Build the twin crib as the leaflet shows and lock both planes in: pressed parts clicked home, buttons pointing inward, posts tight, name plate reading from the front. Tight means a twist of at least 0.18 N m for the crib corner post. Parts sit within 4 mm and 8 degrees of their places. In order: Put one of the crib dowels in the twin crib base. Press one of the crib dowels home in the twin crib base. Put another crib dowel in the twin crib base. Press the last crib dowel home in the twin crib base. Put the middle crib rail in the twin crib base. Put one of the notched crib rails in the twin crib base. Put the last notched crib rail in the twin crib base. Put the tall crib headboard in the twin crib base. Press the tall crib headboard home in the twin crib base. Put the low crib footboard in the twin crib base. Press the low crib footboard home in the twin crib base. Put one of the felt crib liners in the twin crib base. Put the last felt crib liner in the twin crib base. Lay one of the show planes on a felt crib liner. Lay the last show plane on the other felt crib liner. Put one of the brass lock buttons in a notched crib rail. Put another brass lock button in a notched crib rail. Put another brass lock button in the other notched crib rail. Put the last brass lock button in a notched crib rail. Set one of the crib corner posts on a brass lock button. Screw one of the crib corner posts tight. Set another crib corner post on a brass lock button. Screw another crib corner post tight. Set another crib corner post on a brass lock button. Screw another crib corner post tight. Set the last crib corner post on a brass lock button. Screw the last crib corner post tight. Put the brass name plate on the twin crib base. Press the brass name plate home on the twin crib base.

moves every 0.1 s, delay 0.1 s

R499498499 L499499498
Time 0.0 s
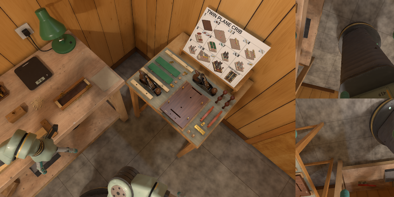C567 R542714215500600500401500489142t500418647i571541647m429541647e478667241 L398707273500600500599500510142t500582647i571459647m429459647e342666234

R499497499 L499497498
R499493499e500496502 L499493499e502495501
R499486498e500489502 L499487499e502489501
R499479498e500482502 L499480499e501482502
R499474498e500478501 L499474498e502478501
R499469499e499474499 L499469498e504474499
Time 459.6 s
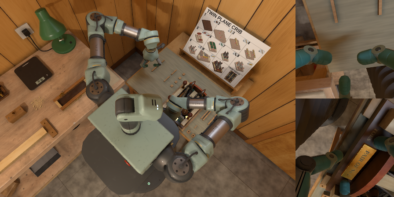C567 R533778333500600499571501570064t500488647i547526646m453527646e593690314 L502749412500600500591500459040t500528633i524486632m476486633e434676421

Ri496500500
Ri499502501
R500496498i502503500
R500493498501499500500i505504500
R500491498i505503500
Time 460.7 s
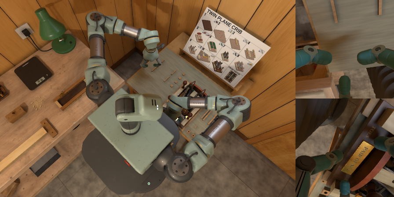C567 R533775333500600499570500571064t500488647i547527646m453527646e593687314 L502749412500600500591500459040t500528633i524486632m476486633e434676421

Rm505497500
Ri496498500m504497500
Ri496498500m504497500
Ri496498500m504498500
Ri496498501m504498501
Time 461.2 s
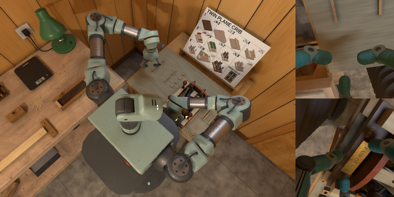C567 R533775333500600499571500571053t500488647i540523646m460523646e593687314 L502749412500600500591500459040t500528633i524486632m476486633e434676421

Ri496498501m504498501
Ri496498500
Ri496497500m504497500
Ri496497500m505497500
Ri496498500
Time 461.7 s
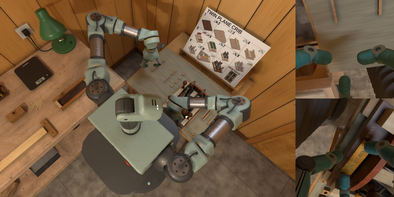C567 R533775333500600499570500571045t500488647i535520647m465520647e593687314 L502749412500600500591500459040t500528633i524486632m476486633e434676421

Ri496498500m505498500
Ri496498500m505498500
R501500499i496498500m504497500
R502501500501500500500i496498500m504497500
R503502501i496498499m504497499
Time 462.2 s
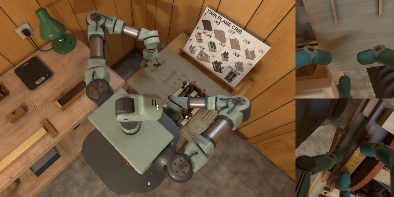C567 R533775333500600499570500571036t500488647i530517647m472517647e593687314 L502749412500600500591500459040t500528633i524486632m476486633e434676421

R504503502i496498499
R503504502i497498500
R501505500m501500500
R500505499
R500506498
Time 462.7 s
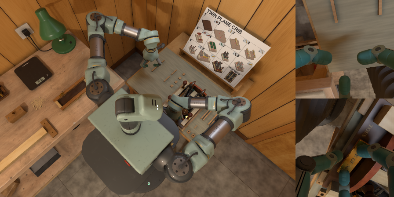C567 R534776334500600500571500571030t500488647i525514646m475514646e594688313 L502749412500600500591500459040t500528633i524486632m476486633e434675421

R500506498
R500506498
hold
hold
R500489497m501501500
R501472495i500501500m500500501
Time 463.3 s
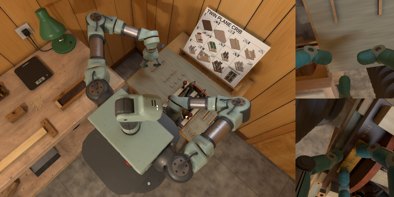C567 R534777334501600501571499571029t500488647i525514646m475513646e594688313 L502749412500600500591500459040t500528633i524486632m476486633e434676421

R504451490t500494500i502501500m497501500
R509442480t500480500i510506500m489506500
R520450467t500473500i517510500m483511500
R533467457t500475500i516509500m484510500
R548485457i509505500m491506500
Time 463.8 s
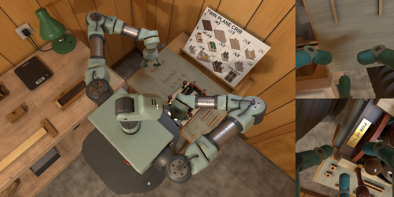C567 R537758328500600501570499571053t500472647i532519647m467519647e599673307 L502749412500600500591500459040t500528633i524486632m476486633e434675421

R559494462i501501500m499501500
R563499465i497498500m503498500
R560499465m505497500
R549499471
R538499480m502499500
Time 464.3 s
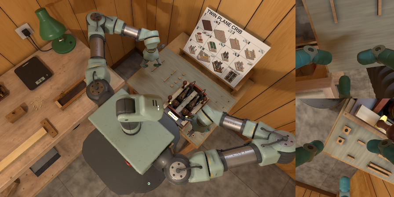C567 R563755311500600501570500571073t500457647i539522647m461523647e613666271 L502749412500600500591500459040t500528633i524486632m476486633e434676421

R522499491
Ri499500500
hold
hold
R499499499500500500500
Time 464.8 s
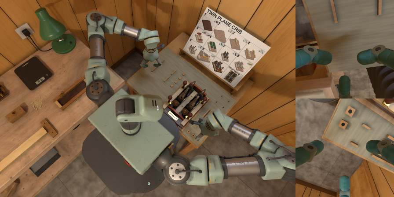C567 R573755306500600500570500571070t500457647i537522647m462522647e614665257 L502749412500600500591500459040t500528633i524486632m476486633e434676421

hold
hold
hold
hold
hold
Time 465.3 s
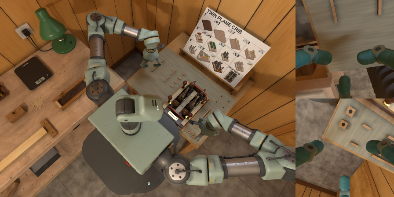C567 R573755306500600500570500571070t500457647i537522647m462522647e614665257 L502749412500600500591500459040t500528633i524486632m476486633e434676421

hold
hold
hold
hold
hold
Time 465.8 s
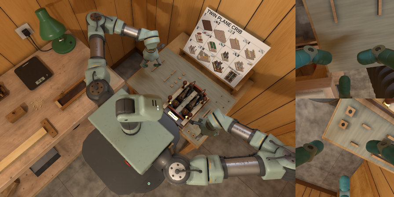C567 R573755306500600500570500571070t500457647i537522647m462522647e614665257 L502749412500600500591500459040t500528633i524486632m476486633e434676421

done
